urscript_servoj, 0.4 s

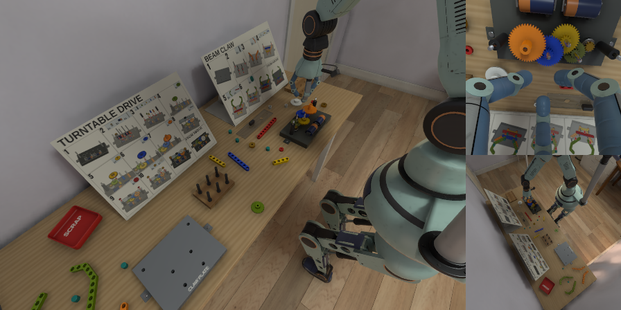R joints 19 16 117 7 36 -89, 379 -137 850, 1 1 -100, 42 91 1, 30, tips 0 -23 146, 20 11 146, -20 11 146. Torso joints 193. Base. Camera 95 562 1355, 46 -46 -76, -76 -65 -6
servoj([0.3372, 0.2850, 2.0423, 0.1177, 0.6355, -1.5593])
rq_move(201)
set_thumb([0.000, -0.023, 0.146])
set_index([0.020, 0.011, 0.146])
set_middle([-0.020, 0.011, 0.146])
set_torso([0.193])
set_base([0.000, 0.000, 0.0000])

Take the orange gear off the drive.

servoj([0.4111, 0.3293, 2.1113, 0.1491, 0.5349, -1.5825])
rq_move(202)
set_index([0.020, 0.012, 0.147])
